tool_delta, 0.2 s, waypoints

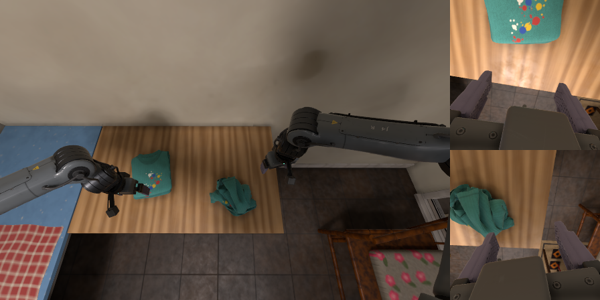R 195 654 220, 0 100 0, 97 0 24, 84. L -359 694 131, 0 100 0, 100 0 0, 94. Base. Head 0 66. Camera 926, 0 91 41, 100 0 0

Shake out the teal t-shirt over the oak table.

R499475514500500484476 L500500500 B500500500
